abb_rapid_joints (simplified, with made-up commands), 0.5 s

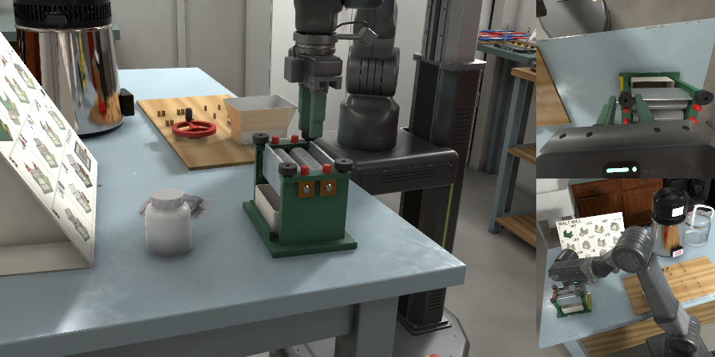R joints -55 31 79 0 69 -123, 400 377 975, 0 0 -100, 3 100 0, 34. Torso joints 398. Base. Camera 823 1241 1256, -35 -86 -36, -93 37 3
MoveAbsJ [-55.4,31.4,79.1,-0.2,69.4,-123.1], v10, fine, tool0;
g_MoveTo 33.6;
Set_torso [398.3];
Set_base [0.0,0.0,0.0];

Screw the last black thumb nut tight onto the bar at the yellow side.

MoveAbsJ [-55.4,31.5,79.0,-0.2,69.5,-141.2], v10, fine, tool0;
g_MoveTo 17.6;
Set_base [0.1,0.0,0.0];
